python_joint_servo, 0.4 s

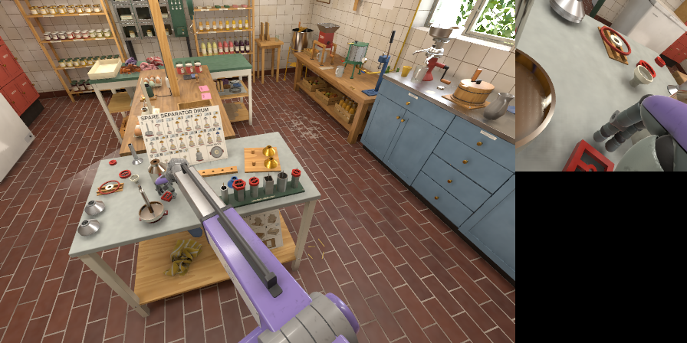R joints 1 81 274 26 -52 -45, 879 58 22, 0 0 -100, 84 54 0, 60, tips 15 10 122, 24 85 123, 6 85 123, -8 31 78, -18 33 70. Torso joints 686. Base. Camera 26 123 833, 61 -43 -67, -57 -82 0
arm.servo_j([0.022, 1.407, 0.274, 0.449, -0.903, -0.787])
arm.gripper.move(0.060)
arm.move_thumb(0.015, 0.010, 0.122)
arm.move_index(0.024, 0.085, 0.123)
arm.move_middle(0.006, 0.085, 0.123)
arm.move_ring(-0.008, 0.031, 0.078)
arm.move_little(-0.018, 0.033, 0.070)
torso.move(0.686)
base.move(0.000, 0.000, 0.000)

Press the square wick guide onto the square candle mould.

arm.servo_j([0.021, 1.400, 0.273, 0.450, -0.896, -0.790])
arm.gripper.move(0.053)
arm.move_thumb(0.015, 0.015, 0.122)
arm.move_index(0.023, 0.081, 0.123)
arm.move_middle(0.006, 0.080, 0.123)
arm.move_ring(-0.009, 0.031, 0.078)
